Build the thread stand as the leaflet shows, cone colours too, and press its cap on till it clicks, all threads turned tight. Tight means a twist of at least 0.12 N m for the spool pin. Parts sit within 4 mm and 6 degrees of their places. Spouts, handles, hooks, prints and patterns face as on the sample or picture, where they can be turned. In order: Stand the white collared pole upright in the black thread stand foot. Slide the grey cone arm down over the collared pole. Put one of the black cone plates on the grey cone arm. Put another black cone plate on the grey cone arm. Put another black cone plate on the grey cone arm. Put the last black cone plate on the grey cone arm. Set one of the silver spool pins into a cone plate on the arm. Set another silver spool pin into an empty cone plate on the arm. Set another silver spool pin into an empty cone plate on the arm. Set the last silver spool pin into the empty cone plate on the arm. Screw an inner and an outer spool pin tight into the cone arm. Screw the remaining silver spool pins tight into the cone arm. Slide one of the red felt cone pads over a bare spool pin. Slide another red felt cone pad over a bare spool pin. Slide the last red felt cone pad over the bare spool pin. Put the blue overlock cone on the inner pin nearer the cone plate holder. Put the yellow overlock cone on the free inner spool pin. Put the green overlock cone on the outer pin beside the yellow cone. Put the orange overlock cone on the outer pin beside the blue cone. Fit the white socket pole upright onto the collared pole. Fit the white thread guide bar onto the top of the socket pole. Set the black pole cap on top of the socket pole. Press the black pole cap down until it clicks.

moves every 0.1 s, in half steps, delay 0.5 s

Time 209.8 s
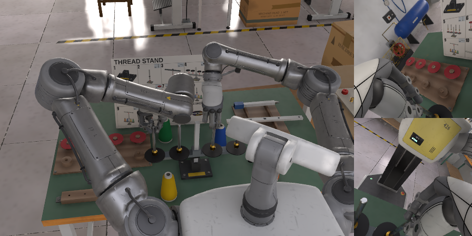C540 R528700483500600500487500401001t517543634i526561635m507558635r489544570e603653468 L476700476500600500591500458001t517460634i525443635m507440636r489457570e426620425

R503498495499620502500t500508498r500501497 L499498494501620498500t500491497i499503499m500506497r500499497
R503498495501618503500t500509497i498495498m500498499r500501497e593446452 L498498496501618498500t500490497i499504499r500499497
R502498497501614503500t501510496i498494498r500501497 L497498498501614498500t500491497m500507497r500499497
R502498497501600503500t501510497r500501498 L497498498501600498500t500491497e461514441
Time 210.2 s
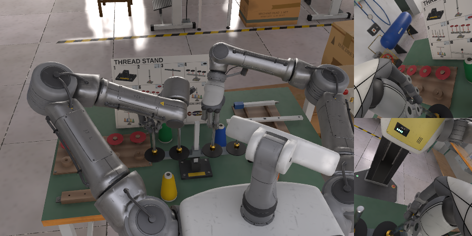C540 R528700483500600501451501413000t517543634i526561635m507556634r489544566e613651466 L476700476499600499568500427000t517459634i525444635m506441636r489457566e418623418

R500498496502586504500t500510497e515418457 L496498500499586497500t500491497i499503498r500499498
R500498496502578501500t500510497r500502499 L497496501499578497500t500491497m500507496
R501498494502576501500t500509497 L497498501499576497500t500491497r500498499
R500498496502576501500t500509497e491482495 L499498502501578498500t500491497
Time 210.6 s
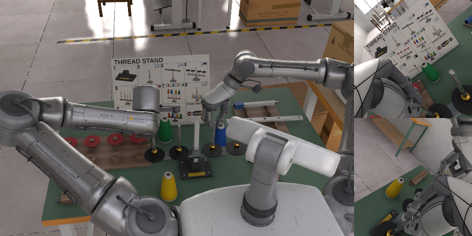C540 R529701482501600500402501482000t517543634i525560635m507556634r489545562e632639456 L476700476499600499488499401000t517458634i525444635m506441636r489456562e400631401

R500498496502580501500t500509497 L501496503501580498500t499491497m500507497e504522531
R499500497502588501500t500509497e464494516 L502496501498588499500t499491497
R498498496502596501500t500509497 L500496500498596499500t499492497
R497498498502606501500t500509497i499493497m500498500e415474520 L503496499498606499500t499492497
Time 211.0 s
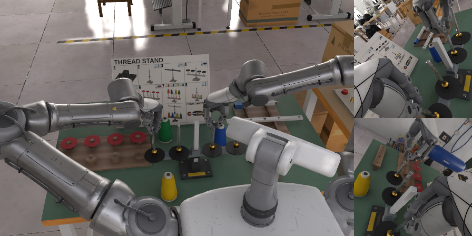C540 R529700482501600499409501541000t517544634i525561635m507556634r489547560e634626449 L475701476499600499433499426000t517458634i525444635m507441636r489454560e398630396

R497498498501614498500t500509497 L503496499498614499500t499492497
R497498498501618498500t500509497e370460509 L504496500496618500500t499491497e562538602
R498498496501618498500t500510497i498493498 L504498500497620501500t499491497
R499498497499618497500t500509497e373478499 L506496499497620501500t499491497e580524592
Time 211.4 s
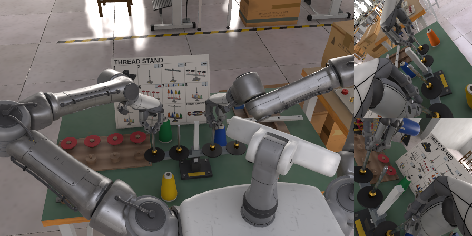C540 R529700481500600499452501588000t517544634i526561635m507556634r489547560e627623451 L475700477499600501402499481000t517457634i525444635m507441636r489453560e400636404

R499498497499618497500t500509497i498492497 L506496499496620502500t499491497
R500498496499592497500t500509497 L507496500498594503500t499491497e566512560
R500498496499546497500t500510496 L504498500499546502500t499491497i499503499
Rt500510496 Lt499491497
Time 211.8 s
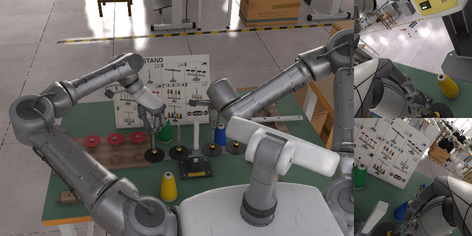C540 R528701482498600500536501593000t517544634i526561635m507556635r489547560e603616453 L475700477500600501422499562000t517458634i525444634m507441636r489453560e411644423

Rt499508498i498493498 Lt499493498
Rt499506498i498494498m500501500 Lt498495499i500502500m499506497
R501496498498502499500t500503499i499497499m500501500 L504496498499504502500t499497499i500501500m500503499
R502496501498508499500t500500499i500500499m500499500 L503496499501508503500t500499500i500500499m501500500
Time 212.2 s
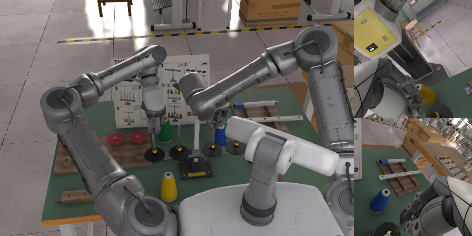C540 R527701482499600500584500554000t517544634i526560635m507556635r489547560e586614453 L475700477501600500475500597000t517458634i525444635m507441636r489453560e422646434

R503498502500504500500m500500499 L503496499501504503500t500500499i500499500m500499500
R503498499500492500500t500499500i500501500m500501500 L503496499499492502500m500499500
R504496498500464500500 L501498498500464500500t500501500i499499500m500499500
R504498498500424500500t500499500i500501500m500502500 L500498496502424501500i499499499m500499499e460492466
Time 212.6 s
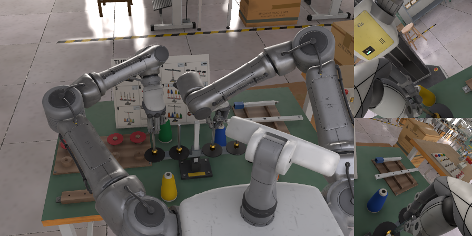C540 R527701482500600500585500553000t517544634i526561636m507556635r489547560e585614453 L475700477500600500476500597000t517458634i526444635m507441636r489453560e422646434

R505498496499400502500t499496500i500504500m500506500 L500498496502400501500t499505500i500495499m500495499
R505498496499390502500t499493500i500507499m500512500r500498505e607514502 L500496496503390499500t499507500i500491500m500491499r500502505e436482432
R505498496501390503500i499507500m500513501 L500498496501388498500t499506500m500494500
R505498496501390503500i499502500m500507501r500499506 L500498496501390498500t500502500i500496501m500498500r500501506e440474418
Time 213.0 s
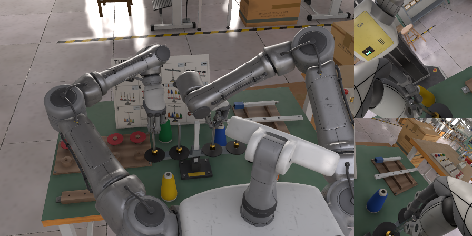C540 R528700482501600500580500561001t517542634i527563636m507557635r489547560e587614453 L475700478499600500467500594003t517459634i526442635m507439636r489453560e421646434

R506500499499390502500i499498501m500500501r500499506 L500498496503390499500r500501506
R507500500499390502500t500499500i500497500r500499505e607540486 L502496497503390499500r500501505e460460416
R507500500500396504500 L502496497504396498500m500501500r500501504
R506498499500408504500m500499500r500499502e557516481 L501496494506408499500e489452442
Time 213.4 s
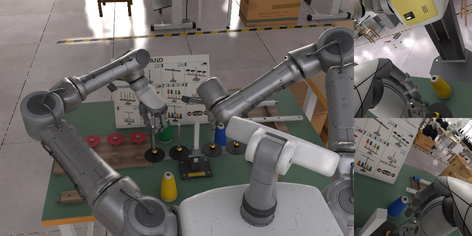C540 R528700482501600500514500599016t516536634i526569635m507568635r489545564e608617453 L475700477498600499410498544017t516466634i525434635m507432635r489455564e408642420

R503500502499416502500e524486480 L501498494503416499500
R503498502499422502500 L503498495503422499500
R501496503499426502500e499504502 L503498495503426499500
R501498503499430502500e508554526 L505498496503430499500e505494503
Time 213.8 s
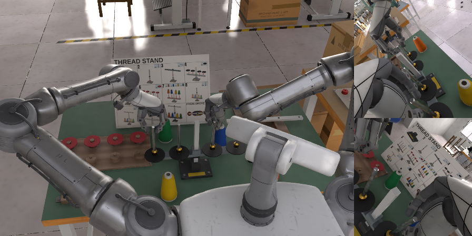C540 R529700482501600500439501579016t516535634i526567635m507568636r489544570e629624451 L475700477498600499406498466017t516466634i525433635m507432635r489456570e400634403

R501500503500420500500e510606548 L507500497504420500500
R503500502499406502500 L508498498503406502500
R503500499497396501500 L506498499502398501500e545482561
R499498497498390499500 L504498500502392501500
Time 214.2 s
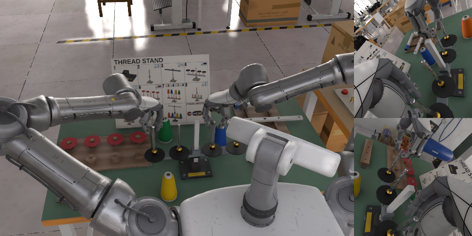C540 R529700482501600500405501531016t516534634i526567635m507567636r489543571e633623448 L475700476499600499441498419017t516466634i525433635m507433635r489456571e399628396

R499498497498388499500 L503498499502390501500e585460583
R498498499498390499500 L504498498501390503500
R498500499499390497500e387524531 L504498498501390503500
R498500499499390497500e384504520 L504498498499390502500
